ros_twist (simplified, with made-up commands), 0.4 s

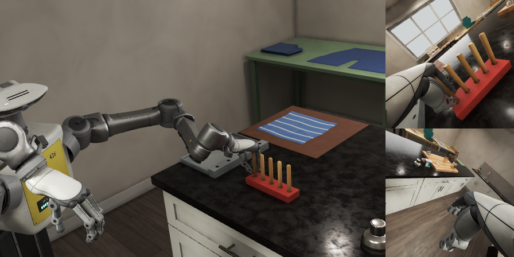R 543 -383 1246, 0 0 -100, 100 0 0, 71, tips 11 7 134, 25 95 136, 6 95 135, -11 96 131. L 722 394 972, 17 17 -97, -67 -70 -24, 6, tips 16 -35 134, 25 -57 135, 7 -57 135, -11 -52 131. Base. Camera 1103 -1010 1791, -36 84 -40, 93 35 -11

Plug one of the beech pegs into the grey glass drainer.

right_twist: {linear: {x: -0.001, y: -0.001, z: 0.000}, angular: {x: 0.00, y: 0.00, z: 0.00}}
right_gripper: {position: 0.071}
right_thumb: {thumb_x: 0.000, thumb_y: 0.000, thumb_z: 0.000}
right_index: {index_x: 0.000, index_y: 0.000, index_z: 0.000}
right_middle: {middle_x: 0.000, middle_y: 0.000, middle_z: 0.000}
right_ring: {ring_x: 0.000, ring_y: 0.000, ring_z: 0.000}
left_twist: {linear: {x: -0.036, y: 0.007, z: 0.094}, angular: {x: 0.02, y: 0.01, z: -0.23}}
left_gripper: {position: 0.000}
left_thumb: {thumb_x: 0.000, thumb_y: 0.000, thumb_z: 0.000}
left_index: {index_x: 0.000, index_y: 0.000, index_z: 0.000}
left_middle: {middle_x: 0.000, middle_y: 0.000, middle_z: 0.000}
left_ring: {ring_x: 0.000, ring_y: 0.000, ring_z: 0.000}
cmd_vel: {linear: {x: 0.000, y: 0.000}, angular: {z: 0.000}}
